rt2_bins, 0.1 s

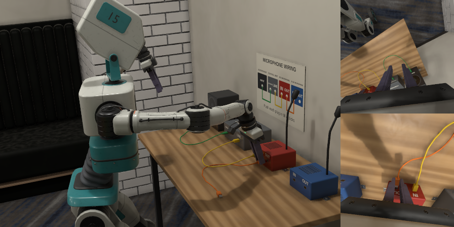R 647 -69 829, 29 6 -96, -21 98 -1, 15. L 276 441 1049, 34 -6 -94, 17 99 0, 34. Base. Camera 148 -1707 1609, 8 95 -31, 99 -10 -7

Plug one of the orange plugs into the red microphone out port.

0 130 128 128 128 128 128 255 128 128 128 128 128 128 188 128 128 128
